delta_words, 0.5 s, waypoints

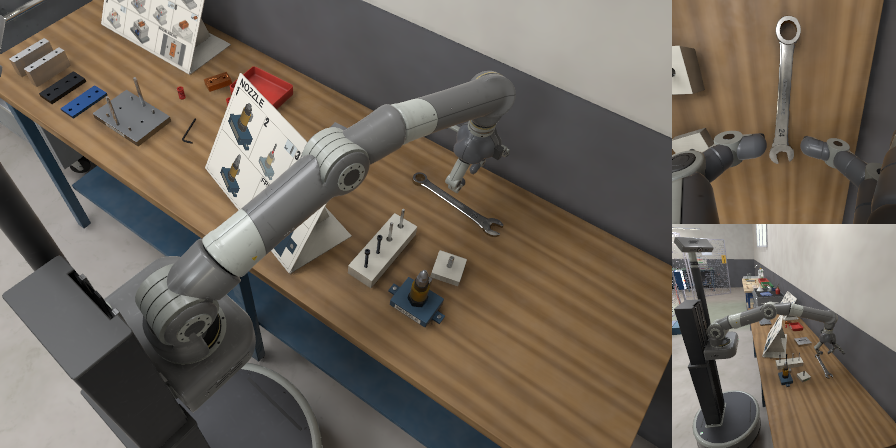R 339 1116 943, 2 100 2, 67 -2 74, 35, tips 0 -31 158, 30 124 158, 0 28 160, -30 124 157. Base. Camera 1237, 1 81 58, 100 -1 0

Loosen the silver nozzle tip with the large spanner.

R right 1 down 121 away 4 tipaway 0t500500500i500500500m500500500r500500500 B500500500
